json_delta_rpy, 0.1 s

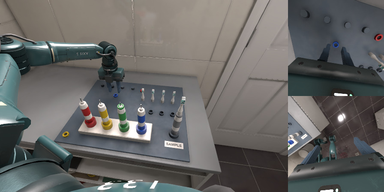R 395 -271 341, 0 0 -100, 0 -100 0, 110. L 492 425 51, 0 0 -100, 34 -94 0, 36. Base. Head 29 42. Camera 103 40 484, 65 36 -67, 48 -88 0

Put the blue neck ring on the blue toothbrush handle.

{"left": {"position": {"x": -0.4, "y": 0.9, "z": -5.9}}}
